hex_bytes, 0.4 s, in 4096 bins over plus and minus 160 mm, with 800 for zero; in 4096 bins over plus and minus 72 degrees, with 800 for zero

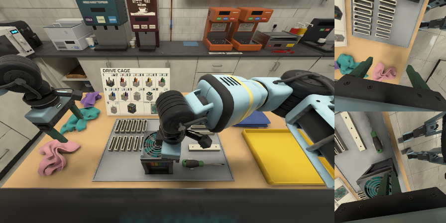R 14 387 173, 0 100 0, -11 0 -99, 8. L -347 343 252, -1 100 0, -1 0 -100, 93. Base. Head 0 46. Camera 588, 0 72 69, 100 0 0

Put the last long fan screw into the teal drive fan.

7FF8018857FE8017BBFFF800800800800800800276800800800800800
